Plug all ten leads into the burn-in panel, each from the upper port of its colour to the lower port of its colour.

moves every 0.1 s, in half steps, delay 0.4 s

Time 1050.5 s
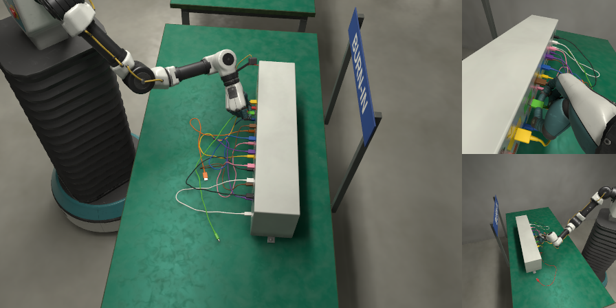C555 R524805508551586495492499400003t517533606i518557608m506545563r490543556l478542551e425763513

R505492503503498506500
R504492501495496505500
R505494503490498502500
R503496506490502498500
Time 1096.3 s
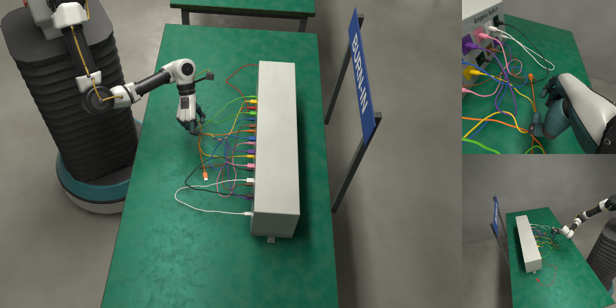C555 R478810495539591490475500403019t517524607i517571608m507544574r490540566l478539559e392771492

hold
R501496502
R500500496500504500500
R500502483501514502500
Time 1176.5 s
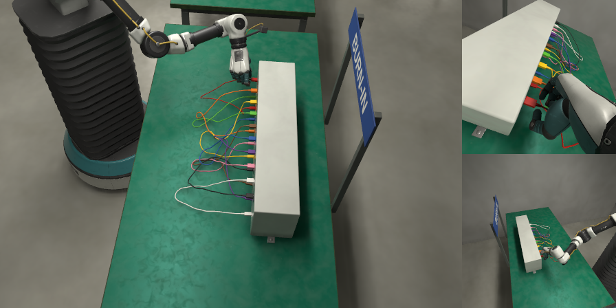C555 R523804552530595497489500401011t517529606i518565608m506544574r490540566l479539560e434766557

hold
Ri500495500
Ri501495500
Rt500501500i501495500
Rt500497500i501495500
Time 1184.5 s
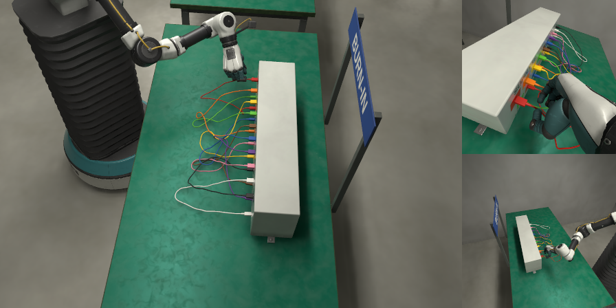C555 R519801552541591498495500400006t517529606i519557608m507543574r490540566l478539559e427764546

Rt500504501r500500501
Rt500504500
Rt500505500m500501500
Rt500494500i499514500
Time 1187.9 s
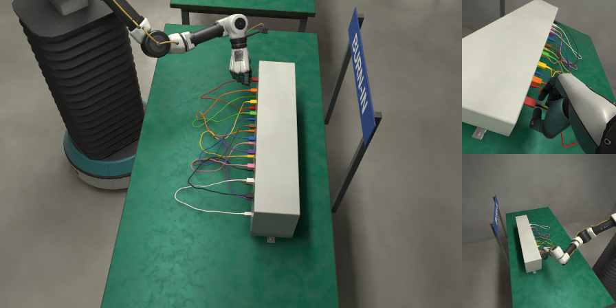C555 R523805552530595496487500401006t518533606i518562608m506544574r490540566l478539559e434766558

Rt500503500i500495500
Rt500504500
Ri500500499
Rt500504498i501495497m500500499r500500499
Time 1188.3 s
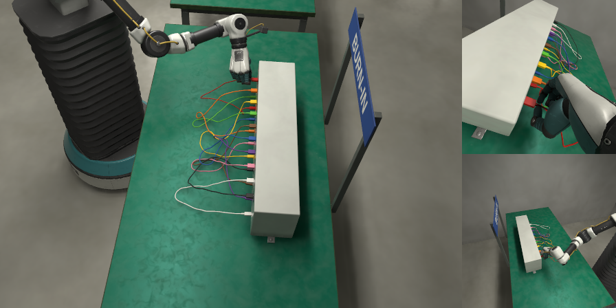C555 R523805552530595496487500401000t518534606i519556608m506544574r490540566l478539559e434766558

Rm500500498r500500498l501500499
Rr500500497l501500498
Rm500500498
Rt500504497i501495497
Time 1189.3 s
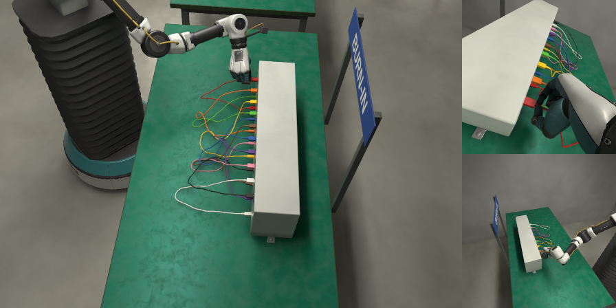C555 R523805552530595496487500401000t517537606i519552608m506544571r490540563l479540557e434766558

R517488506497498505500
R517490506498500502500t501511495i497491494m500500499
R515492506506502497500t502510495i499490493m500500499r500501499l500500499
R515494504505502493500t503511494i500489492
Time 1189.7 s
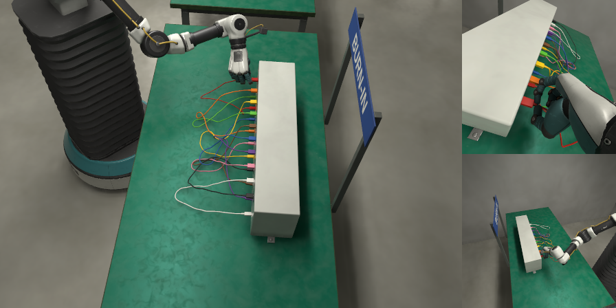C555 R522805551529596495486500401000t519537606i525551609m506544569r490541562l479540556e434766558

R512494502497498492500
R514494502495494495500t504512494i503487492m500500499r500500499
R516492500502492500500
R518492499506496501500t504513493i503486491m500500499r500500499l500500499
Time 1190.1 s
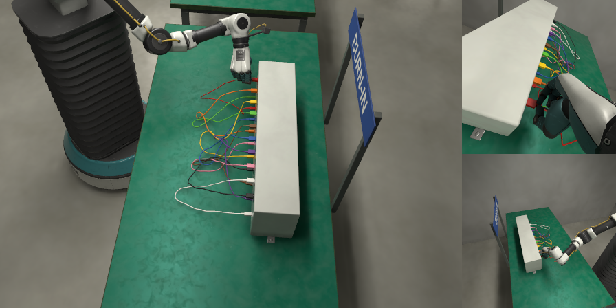C555 R524804552527596496485500401000t515538606i519552608m506544568r490541561l478540555e436765561

R518492501499500504500
R519492503494502503500t504515492i503485490m500500499r499500499
R519492503498502498500
R519492503501500494500t505516490i504484488m500501499r500501499l501501499
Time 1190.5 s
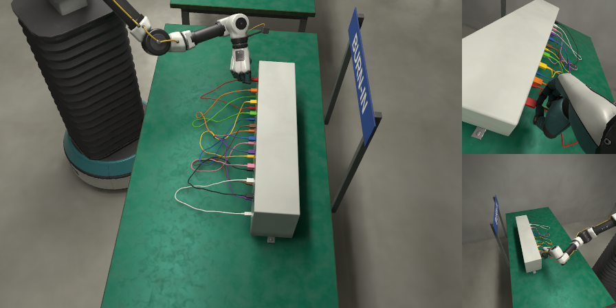C555 R524804552528596497488501401000t515538606i519552608m506544567r490542560l478540554e435765560

hold
hold
R514494502t505517489i504482487m500500499r500500499l500500499
R509494503
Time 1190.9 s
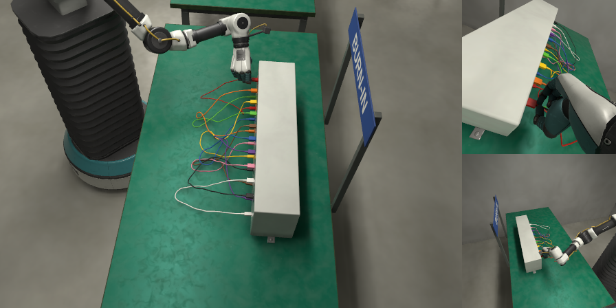C555 R524804552526596495486499401000t515538606i519552609m506544566r490542559l478540554e437765562

R504496501t505518488i504481486m500500498r500500498
R500496502
R500496502t505520487i504481485
Ri505480484l500501499
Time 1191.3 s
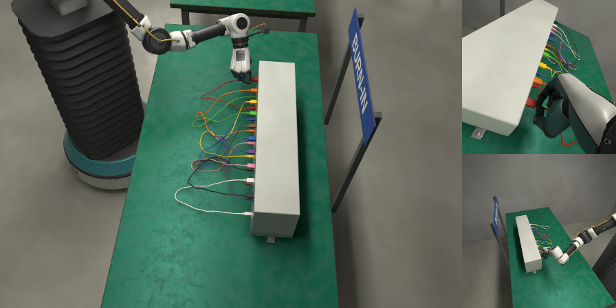C555 R524804552527596496486500401000t515538606i519552609m506545566r490542558l479541553e436765561

hold
hold
Rt505518488i504483486
Rt504507494i502495493m500500502r500499504l500500502
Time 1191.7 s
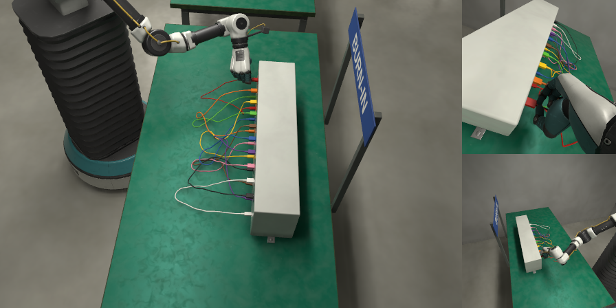C555 R524804552528596496487500401000t515538606i519552609m506545564r490542557l478541552e435766559

Rt502494500i499510498m500499507r500497505l501497505
Rt502489501i498515500m500499509r500499506l501496506
Rt501487502i497516501m500499508r500499504l501498506
Ri498510501
Rt500496500i499502500r500500502l500500502
Rt500500499r500500502l500500501
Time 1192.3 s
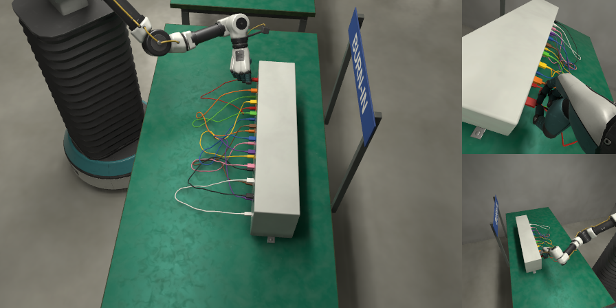C555 R524805552528596496487500401000t516538605i520554607m506544566r490541560l478541553e435766559

R492490501500500498500t500501500
R486482502499498496500t500501500r500500502
R480478501499494492500
R476482500498492486500
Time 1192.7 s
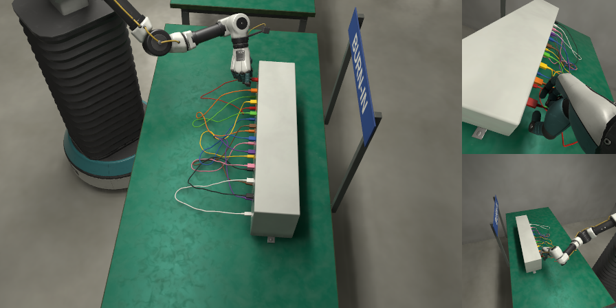C555 R524804552528596496487500401016t517526607i517569608m506543574r490540564l479539559e435765560

R476488500500490484500
R480492501500490486500
R488494502499494490500
R494496503
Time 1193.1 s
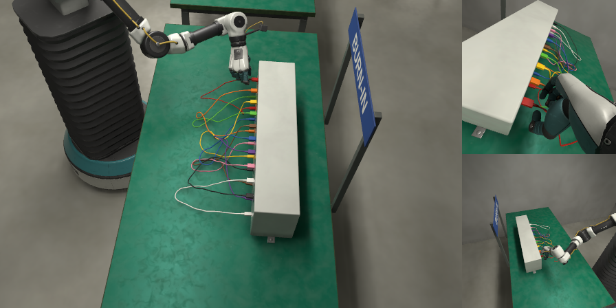C555 R523802552530595496488500401014t517526607i517567608m506543574r490540566l479539559e433765555

hold
hold
hold
R488480502
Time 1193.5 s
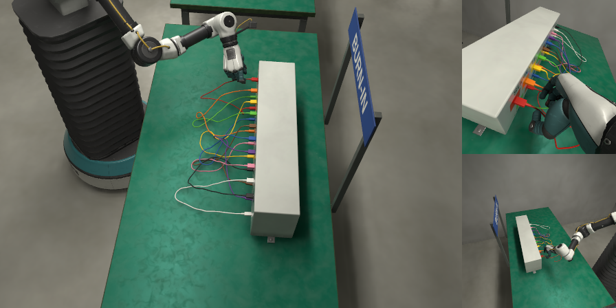C555 R519800552540591497494500400014t517527606i517567608m506543574r490540566l479539559e427764546

R478462501
R474456502
R476462502
R484474502
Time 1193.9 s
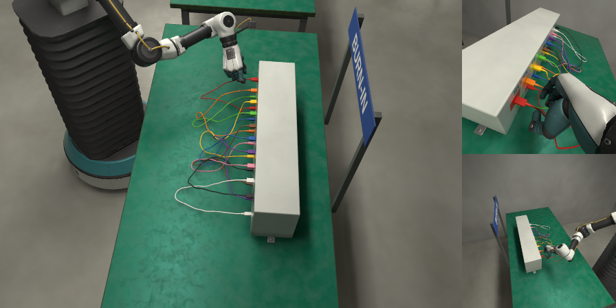C555 R519801552541591497494499400014t517527606i517567608m506543574r490540566l479539559e427764546

hold
hold
hold
hold
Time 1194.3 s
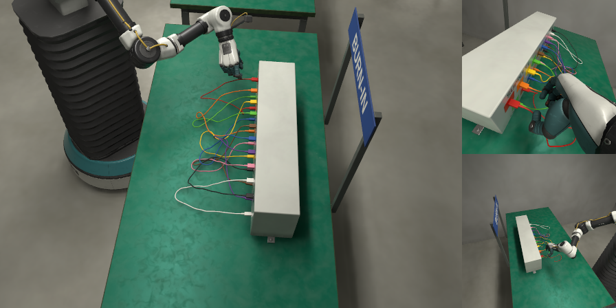C555 R515795552541591497494499400014t517527606i517567608m506543574r490540566l479539559e427759538

hold
B497497500
B493492500
B487486500
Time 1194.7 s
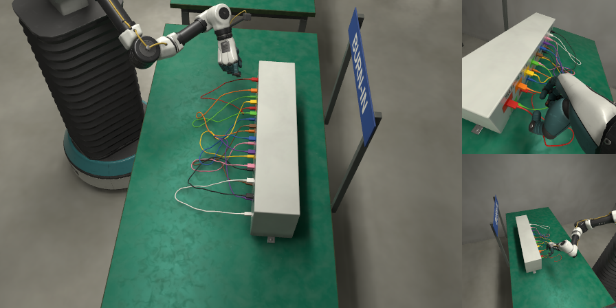C555 R514792553541591497494499400014t517527606i517567608m506543574r490540566l479539559e427757537

B482481500
B478477500
B476474500
B474472500
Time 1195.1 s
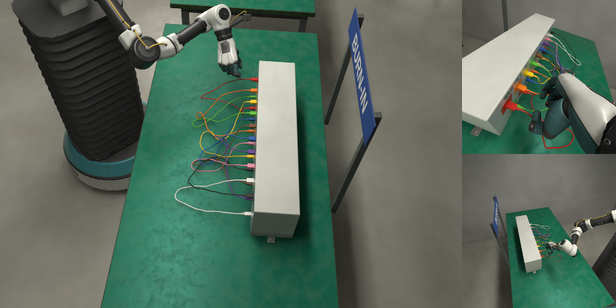C555 R514792550541591497494499400014t517527606i517567608m506543574r490540566l479539559e427757535

B473472500
B474472500
B475474500
B478477500
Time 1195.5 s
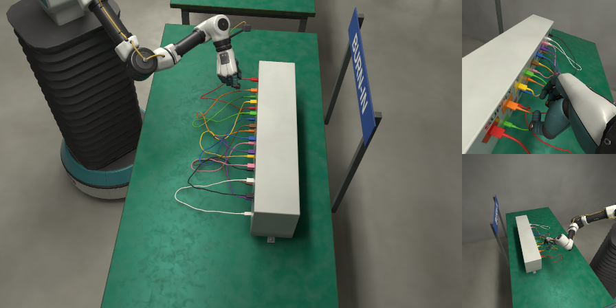C555 R513793535541591497494499400014t517527606i517567608m506543574r490540566l479539559e427757522

B481480500
B486485500
B491491500
hold
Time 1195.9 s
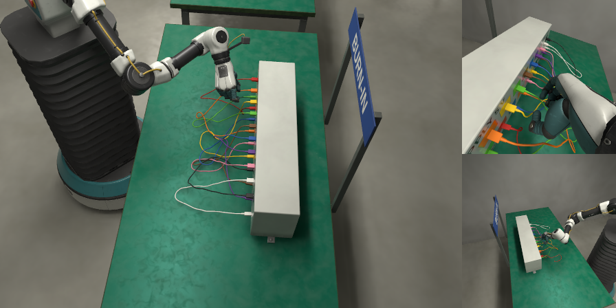C555 R512793519541591497494500400014t517527606i517567608m506543574r490540566l479539559e426757506

hold
hold
hold
hold
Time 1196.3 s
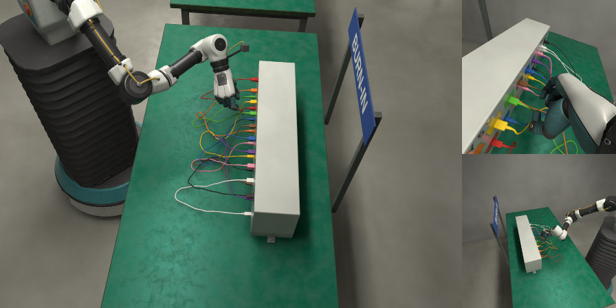C555 R511793511541591498495500400014t517527606i517567608m506543574r490540566l479539559e425757497

hold
hold
hold
hold
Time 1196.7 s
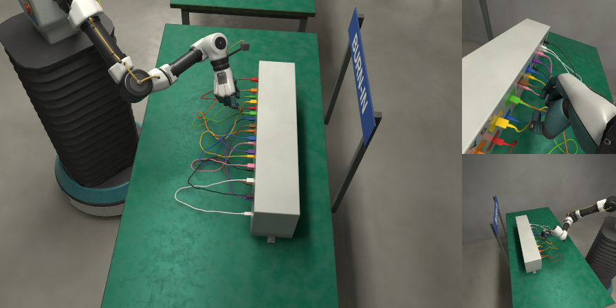C555 R512792512541591497494499400014t517527606i517567608m506543574r490540566l479539559e425757497

B499499500
B495495500
B490489500
B485483500
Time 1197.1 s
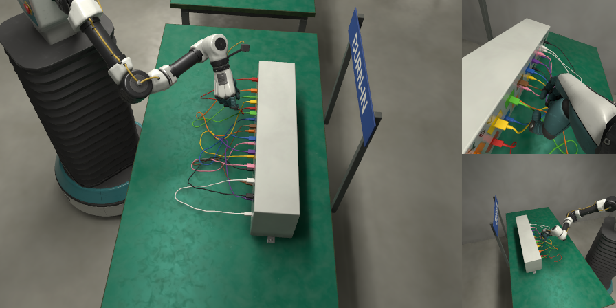C555 R512792512541591497494499400014t517527606i517567608m506543574r490540566l479539559e425757496

B480479500
B476475500
B475473500
B474472500
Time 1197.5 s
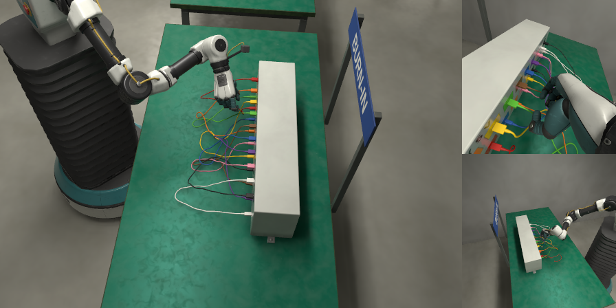C555 R512792510540591497494499400014t517527606i517567608m506543574r490540566l479539559e425757493

B474472500
B475473500
B477475500
B480479500
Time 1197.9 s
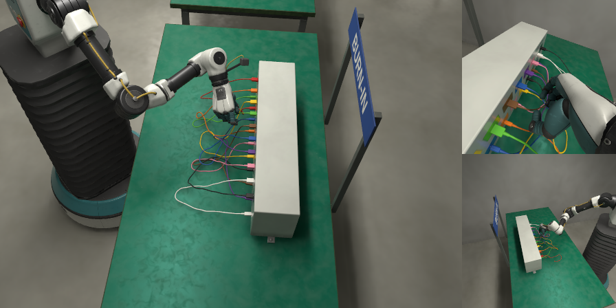C555 R511793495541591497494499400014t517527606i517567608m506543574r490540566l479539559e424757479

B484484500
B489489500
hold
hold
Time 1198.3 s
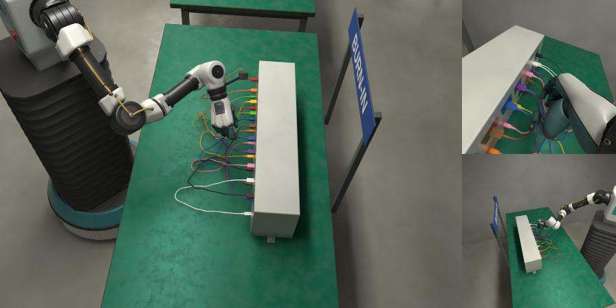C555 R510793477541591497494500400014t517527606i517567608m506543574r490540566l479539559e424757464

hold
hold
hold
hold
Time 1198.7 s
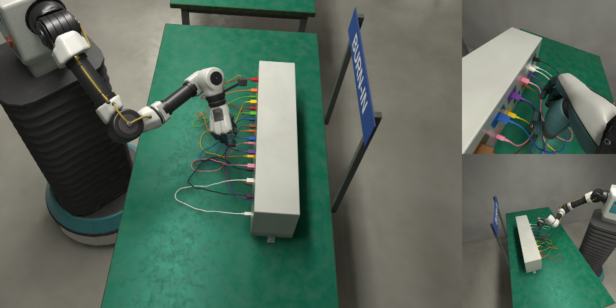C555 R509792471541591498495500400014t517527606i517567608m506543574r490540566l479539559e423758457

hold
hold
hold
hold
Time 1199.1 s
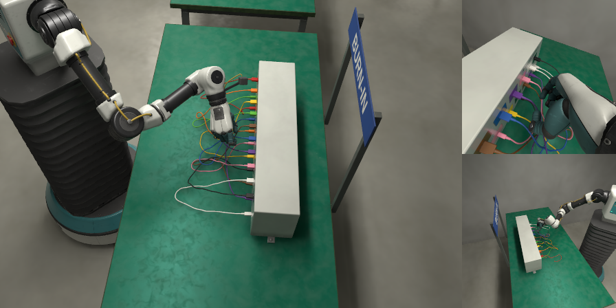C555 R510792472541591497494499400014t517527606i517567608m506543574r490540566l479539559e423757457

B498498500
B494494500
B490489500
B485483500
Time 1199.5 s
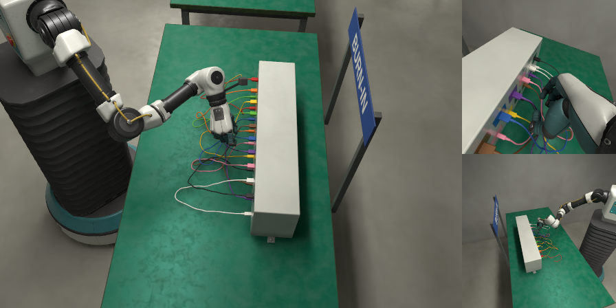C555 R510792472541591497494499400014t517527606i517567608m506543574r490540566l479539559e423757457

B480479500
B477475500
B475473500
B473471500
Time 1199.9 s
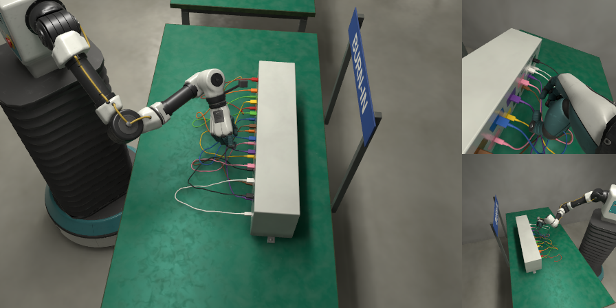C555 R509792468541591497494499400014t517527606i517567608m506543574r490540566l479539559e423757453

B472471500
B474472500
B476474500
B478476500
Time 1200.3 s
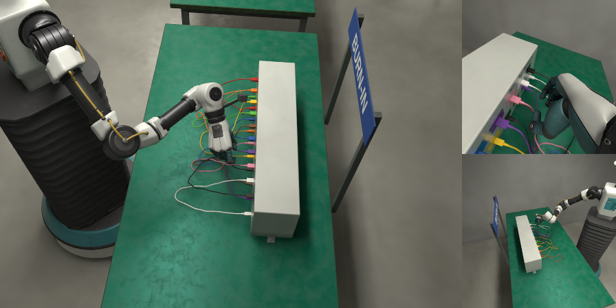C555 R509793453540591497494499400014t517527606i517567608m506543574r490540566l479539559e422757439

B481480500
B485485500
B490489500
hold
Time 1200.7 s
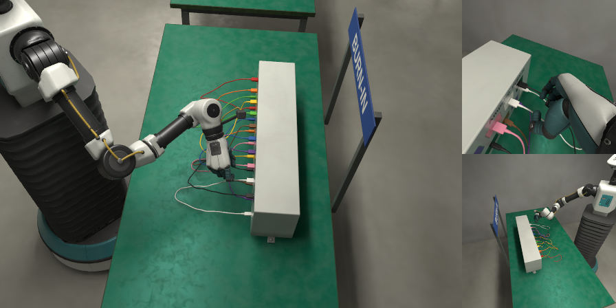C555 R508793438541591497495500400014t517527606i517567608m506543574r490540566l479539559e421757423

hold
hold
hold
hold
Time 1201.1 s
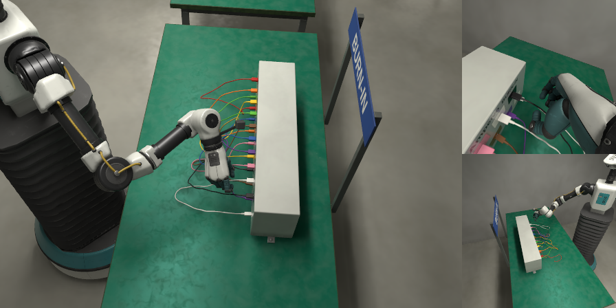C555 R507792428541591498495500400014t517527606i517567608m506543574r490540566l479539559e421757413

hold
hold
hold
hold
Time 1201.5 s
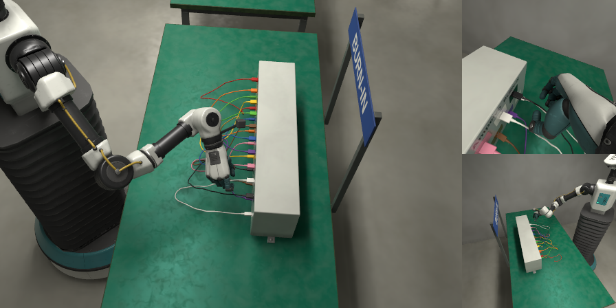C555 R507792429541591497495499400014t517527606i517567608m506543574r490540566l479539559e421757413

R493500523499504492500t500501500i500499500
R489504546498510484500t500503499i500497499r500500499
R484510569498514476500t500503500i500497500r499500500
R483516577498516470500t500506498i501493498m500500499r500500499l500500499
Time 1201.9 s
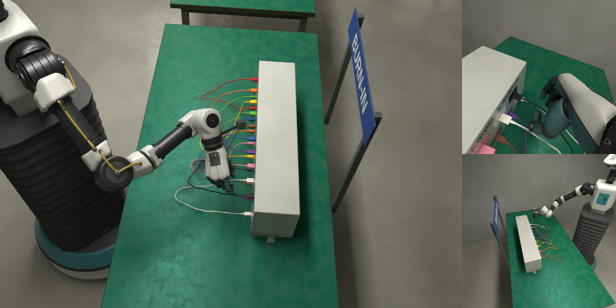C555 R507793428541591497494500400014t517527606i517567608m506543574r490540566l479539559e421757413

R489534562496514472500t500501500i500499500m500500501r499500500l501500500
R497550537496510476500t501506498i501494498m500500499r500500499l500500499
R506560515497506482500t500498501i499502501m500500501r500500501l500500501
R509560505498504486500i500502501
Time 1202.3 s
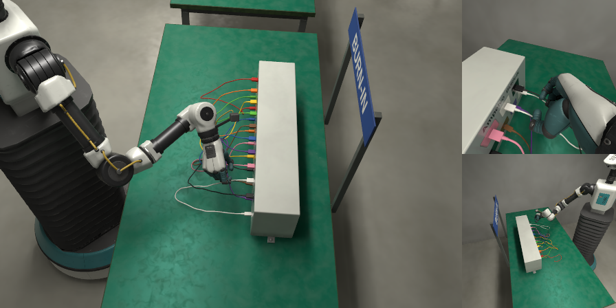C555 R506794438551586493487500401010t517529606i518565607m506543574r490540566l479539559e418768423

R512552500499502492500
R512544500499502496500
R514536502
R512532502
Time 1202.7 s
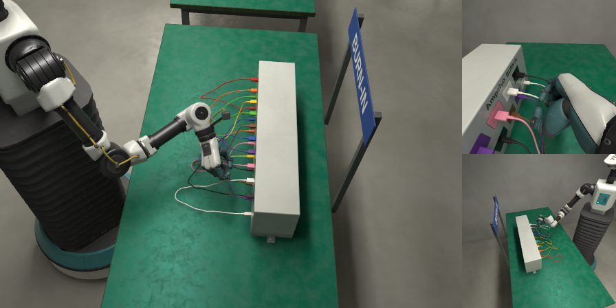C555 R506804444562577488481500402005t518532605i518562607m506543574r490540566l479539559e411779438

R506520501
hold
Ri499500500
hold
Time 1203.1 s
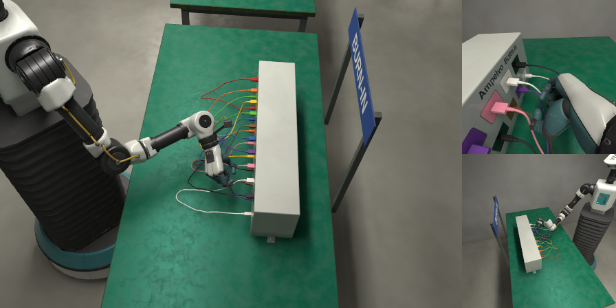C555 R509813444564575486479500402009t517530606i518564608m506543574r490540567l479539560e411781443

hold
R510506501
R522516501
R527518502
R523516503
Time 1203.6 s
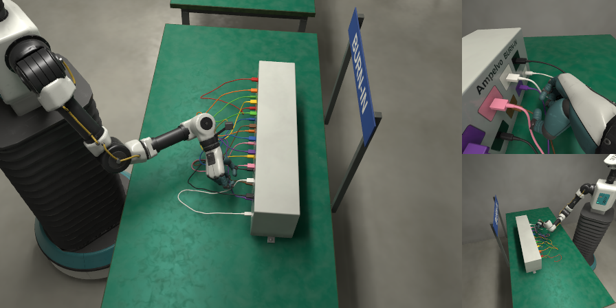C555 R510815444564575487480500402009t517530606i518564608m506543574r490540567l479539560e411781445

R520512501
R518508499
R510504501
hold
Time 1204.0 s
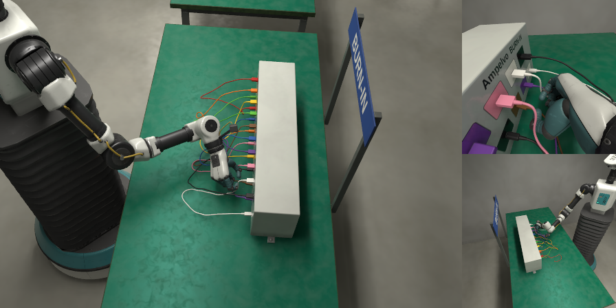C555 R514818444564575487479500402009t517530606i518564608m506543574r490540567l479539560e413780448

hold
hold
R502500500t500500501
R506502501500498500500t500505500i500495500
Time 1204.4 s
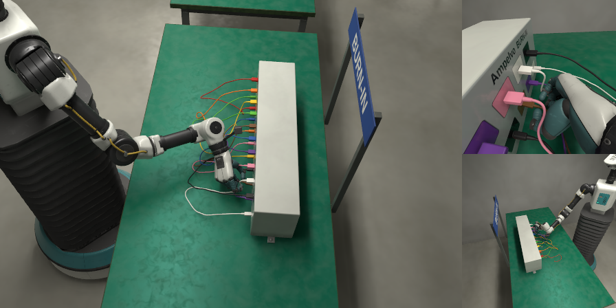C555 R517821444564575487479500402009t517530606i518564608m506543574r490540567l479539560e416779451

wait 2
Ri500495500
Rt500501500
Rt500501500i500495500
Rt500502500i500495500
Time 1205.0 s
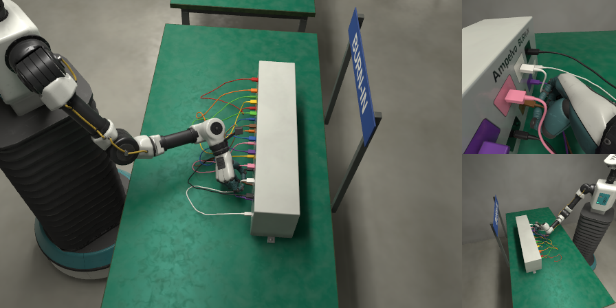C555 R518821444564575487480500402004t517533606i518561608m506543574r490540567l479539560e417779451

Rt500503500
Rt500503500i500495500
Rt501503498i501496498r500500499l500500499
Rt502512493i503489492m500500497r500500497l500500498
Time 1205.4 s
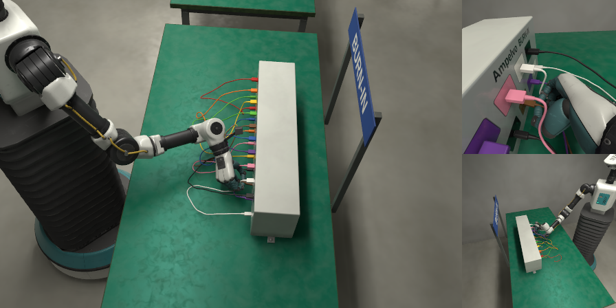C555 R518821444565575487480500402000t517535606i519556608m507543574r490540567l479539560e417779451

Rt503519487i504482486l501500497
Rt503520487i505481486m500500497r500500497
Rm500500497r500500497l501501497
Rt503520487m500500497r500500497
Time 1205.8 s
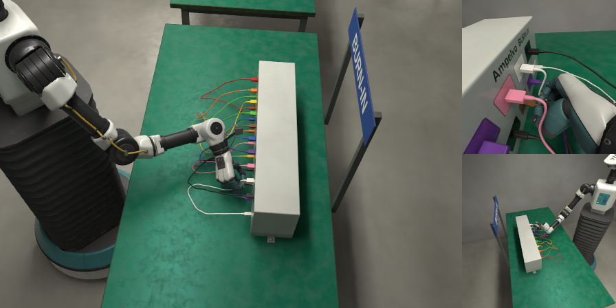C555 R518821444565575487480500402000t517537607i519553609m507543574r490540566l479539560e417779451

Rt503521486i505480485m500500497r500500497l501501498
Rm500500497r500500497l500500498
hold
R502498500i505480484m500500497r500501497l500500498
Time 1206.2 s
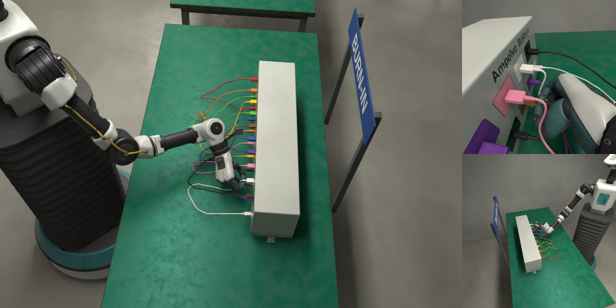C555 R518821444564575487480500402000t518538606i519553608m507543571r490540563l479539557e417779451

hold
R504496499
R506496497502496500500m500501498r500501499l500501499
R508496497
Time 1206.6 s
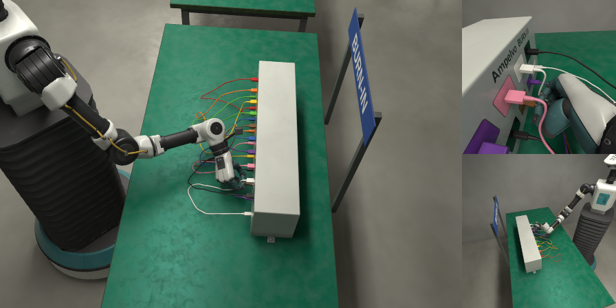C555 R518821444565575487480500402000t517538607i519553609m507543567r490540560l479540554e417779451

R510496497496496499500
R510496499492496499500m500501499r499501499l500501499
hold
hold
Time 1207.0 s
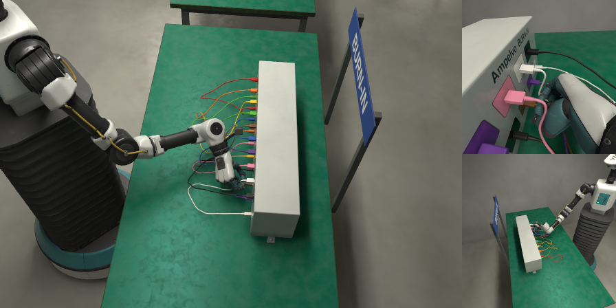C555 R518821444564575487480500402000t517538607i519553609m507543565r490541557l479540552e417779451

R508498499506498499500
R510498499510496499500
R510496499502498502500
R512494500495502505500
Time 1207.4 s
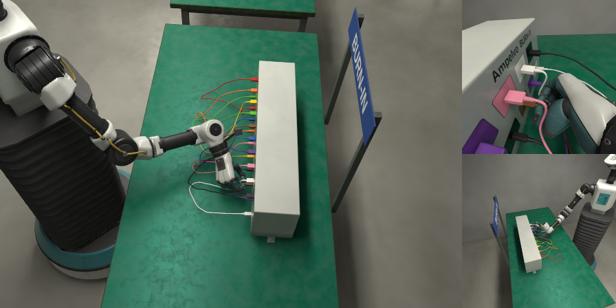C555 R519821443565575487483498401000t516538606i519553609m507545563r490542557l478541551e416779450

R512496502498506502500
R514496502505506495500
R514498500501502494500
R514498500493496495500
